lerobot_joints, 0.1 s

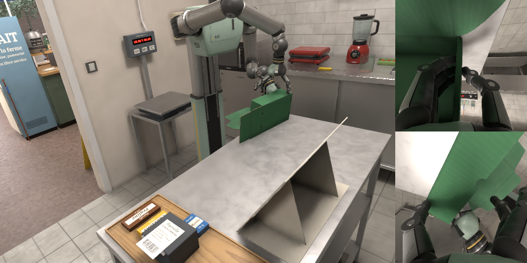R joints 106 -8 -119 90 -62 20 -36, 447 68 1042, -7 -6 -100, -73 -67 9, 118, tips 0 -70 144, 23 102 129, 0 66 147, -23 102 129. L joints -15 18 -39 122 49 -60 -97, 443 140 924, 64 0 -77, -1 100 -1, 5, tips 0 8 144, 23 -15 147, 0 -14 147, -23 -14 146. Torso joints 889. Base. Camera 1393 -991 1516, -78 45 -44, 55 83 -11
{"right_j1.pos": 105.7, "right_j2.pos": -7.6, "right_j3.pos": -119.3, "right_j4.pos": 89.5, "right_j5.pos": -61.8, "right_j6.pos": 19.9, "right_j7.pos": -36.1, "right_grip.pos": 94, "right_thumb_x.pos": 0.0, "right_thumb_y.pos": -70.5, "right_thumb_z.pos": 144.2, "right_index_x.pos": 23.0, "right_index_y.pos": 102.4, "right_index_z.pos": 129.0, "right_middle_x.pos": 0.0, "right_middle_y.pos": 65.7, "right_middle_z.pos": 146.7, "right_ring_x.pos": -23.0, "right_ring_y.pos": 102.4, "right_ring_z.pos": 129.3, "left_j1.pos": -14.6, "left_j2.pos": 17.5, "left_j3.pos": -39.2, "left_j4.pos": 122.4, "left_j5.pos": 48.9, "left_j6.pos": -59.9, "left_j7.pos": -97.3, "left_grip.pos": 4, "left_thumb_x.pos": 0.0, "left_thumb_y.pos": 8.2, "left_thumb_z.pos": 144.3, "left_index_x.pos": 23.0, "left_index_y.pos": -15.4, "left_index_z.pos": 147.0, "left_middle_x.pos": 0.0, "left_middle_y.pos": -14.4, "left_middle_z.pos": 147.2, "left_ring_x.pos": -23.0, "left_ring_y.pos": -13.8, "left_ring_z.pos": 145.8, "t1.pos": 888.8, "forward.pos": 0.0, "left.pos": 0.0, "turn_left.pos": 0.0}

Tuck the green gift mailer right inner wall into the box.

{"right_j1.pos": 105.0, "right_j2.pos": -9.2, "right_j3.pos": -120.3, "right_j4.pos": 87.1, "right_j5.pos": -62.5, "right_j6.pos": 22.2, "right_j7.pos": -37.7, "right_grip.pos": 81, "right_thumb_x.pos": 0.0, "right_thumb_y.pos": -62.2, "right_thumb_z.pos": 146.2, "right_index_x.pos": 23.0, "right_index_y.pos": 101.8, "right_index_z.pos": 129.5, "right_middle_x.pos": 0.0, "right_middle_y.pos": 65.8, "right_middle_z.pos": 146.8, "right_ring_x.pos": -23.0, "right_ring_y.pos": 102.5, "right_ring_z.pos": 129.2, "left_j1.pos": -14.2, "left_j2.pos": 17.4, "left_j3.pos": -38.9, "left_j4.pos": 121.9, "left_j5.pos": 48.2, "left_j6.pos": -59.7, "left_j7.pos": -96.8, "left_grip.pos": 0, "left_thumb_x.pos": 0.0, "left_thumb_y.pos": 3.0, "left_thumb_z.pos": 142.3, "left_index_x.pos": 23.0, "left_index_y.pos": -10.1, "left_index_z.pos": 145.4, "left_middle_x.pos": 0.0, "left_middle_y.pos": -11.2, "left_middle_z.pos": 146.2, "left_ring_x.pos": -23.0, "left_ring_y.pos": -12.5, "left_ring_z.pos": 145.3, "t1.pos": 888.2, "forward.pos": 0.1, "left.pos": 0.0, "turn_left.pos": 0.0}
